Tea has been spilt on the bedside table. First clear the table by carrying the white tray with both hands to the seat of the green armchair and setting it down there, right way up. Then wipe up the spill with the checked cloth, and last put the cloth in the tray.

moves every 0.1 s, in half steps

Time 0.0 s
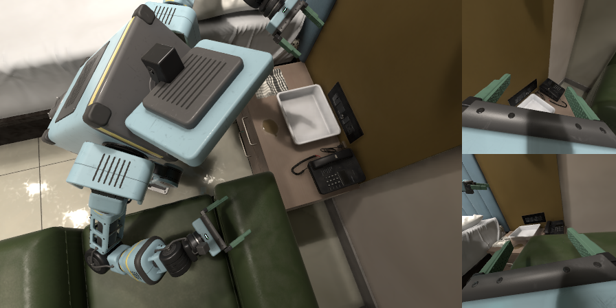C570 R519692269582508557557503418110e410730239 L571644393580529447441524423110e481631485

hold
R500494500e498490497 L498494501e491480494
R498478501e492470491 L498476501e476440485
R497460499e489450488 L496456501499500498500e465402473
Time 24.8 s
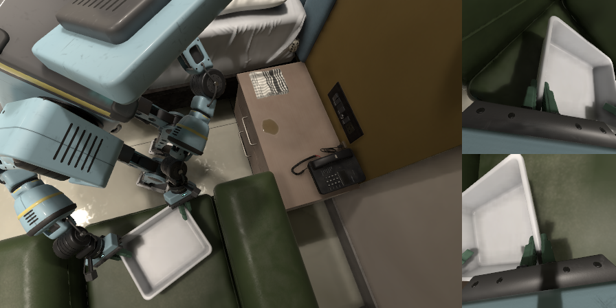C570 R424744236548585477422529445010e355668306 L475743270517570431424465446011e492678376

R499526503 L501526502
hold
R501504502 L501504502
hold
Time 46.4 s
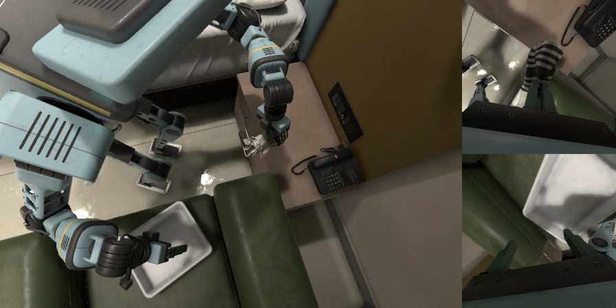C570 R470703247541591511410538522095e381688268 L548702336508597476563476426007e522659424

R583452533520516501507e559482390 L452448421485486513500
R582450539519514499500e569482403 L453456416483486511500
R578448544519514499500e578482416 L454464413485486510497
R575444546519516499500e584478424 L456472409485486510500
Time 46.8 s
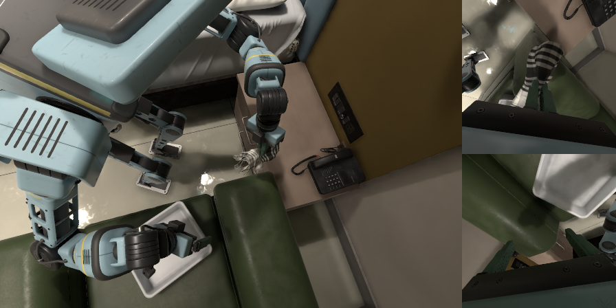C570 R487692256542589518413534537102e396684247 L538693318503594465573474437006e522660412

R575444546519514499500e589470428 L456478406485486510500
R572448550519512499500e593474445 L456484406488488508500
R570450554517512500503e602488472 L458490410490490507500
R564456551514510500500 L460494419491494504500
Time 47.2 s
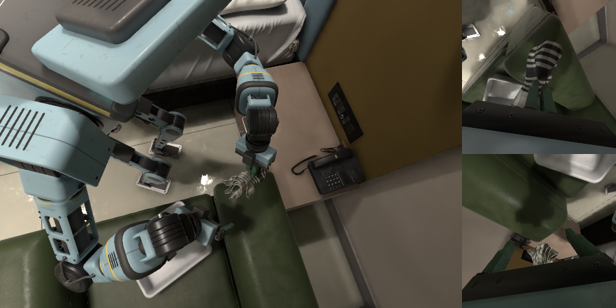C570 R503681266543587524417528549105e417679235 L529690298500591458580474445006e519660396

R554464548512508499500 L466498431492496503500
R537478538 L475500452
R523488523503502498500 L484500470498498501500
R509494510
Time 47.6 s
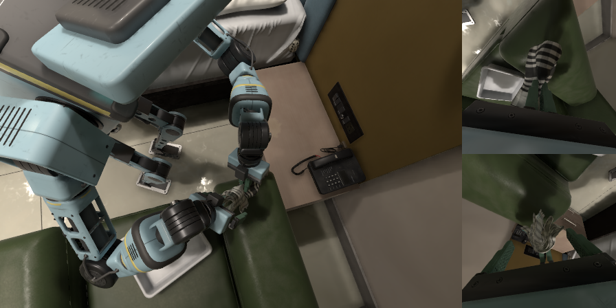C570 R510676273545586526419526553105e431680236 L524690288500589455581474447006e516660387

L498498497
R501500502
hold
R500500500
